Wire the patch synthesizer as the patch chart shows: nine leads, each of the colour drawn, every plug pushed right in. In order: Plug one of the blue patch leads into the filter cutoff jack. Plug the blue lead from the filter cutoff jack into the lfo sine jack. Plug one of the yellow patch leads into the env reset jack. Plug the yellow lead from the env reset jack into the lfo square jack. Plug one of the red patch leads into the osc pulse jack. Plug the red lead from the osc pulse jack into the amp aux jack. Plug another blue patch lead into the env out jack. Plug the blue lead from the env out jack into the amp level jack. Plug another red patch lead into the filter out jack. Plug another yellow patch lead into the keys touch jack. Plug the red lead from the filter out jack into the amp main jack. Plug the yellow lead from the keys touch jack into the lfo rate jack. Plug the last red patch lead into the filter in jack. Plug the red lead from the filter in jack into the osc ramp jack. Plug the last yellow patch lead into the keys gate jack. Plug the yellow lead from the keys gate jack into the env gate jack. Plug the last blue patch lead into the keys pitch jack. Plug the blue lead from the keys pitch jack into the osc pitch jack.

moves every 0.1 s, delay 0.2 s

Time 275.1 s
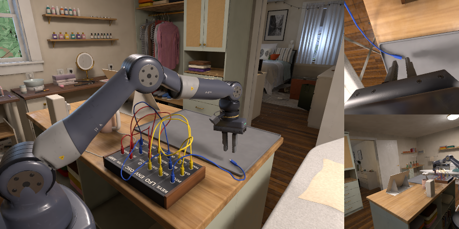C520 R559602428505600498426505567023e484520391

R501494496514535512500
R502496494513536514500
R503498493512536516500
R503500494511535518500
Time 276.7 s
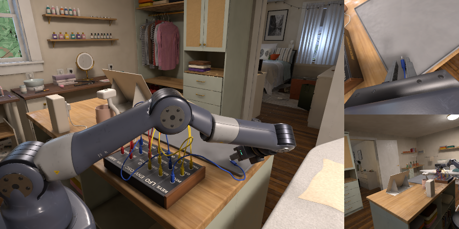C520 R563610425470567568591500541023e502542372

hold
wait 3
R498499500
hold
hold
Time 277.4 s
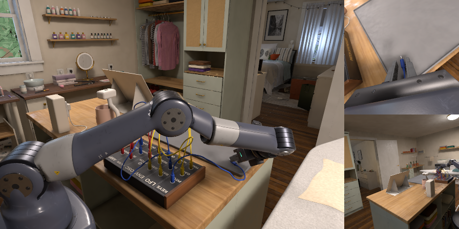C520 R563610425470567568591500540023e502542372

hold
R498504500
R498508501500501500500
R498509501
R499507500
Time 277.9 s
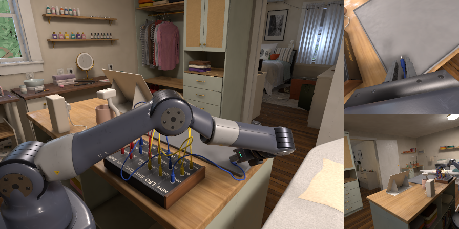C520 R563612426470567568592500540023e502542372

R499505499
R499504499
hold
hold
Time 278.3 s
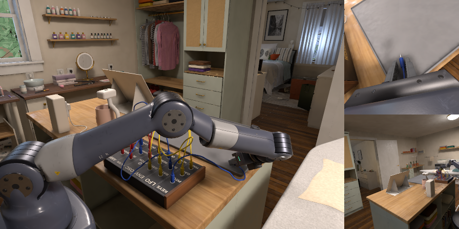C520 R563615426470567568592500540023e503543372

hold
hold
hold
R499501500500500500477
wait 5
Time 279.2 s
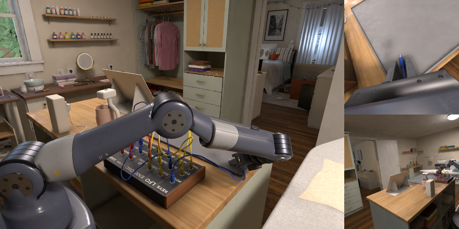C520 R563615426470566569592500540022e503543372

hold
hold
R499493498500500499500
R498479495500499498500
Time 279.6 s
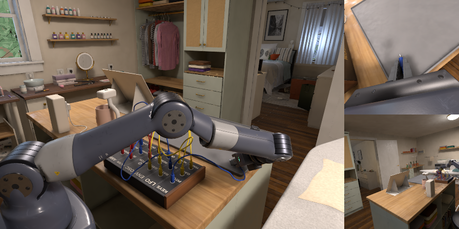C520 R563615426470566569592500540011e503543372

R497464488503493491500
R496458480507484480500
R494460471510478471500
R492467463510477467500
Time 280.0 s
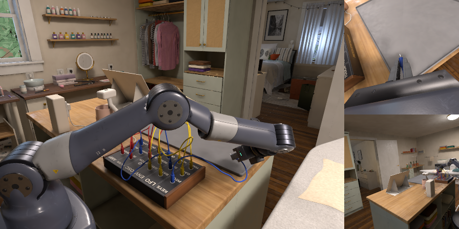C520 R562602421473567569585484549011e499533369

R490475457509477467500
R489481452507476466500
R487484449506476466500
R484485450505476466500
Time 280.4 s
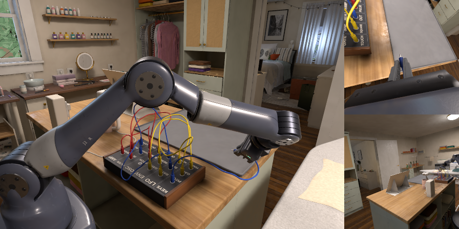C520 R559591403483569570545442568011e490517359

R479487454504475466500
R473489458503475467500
R467491463501475468500
R462492467500474468500
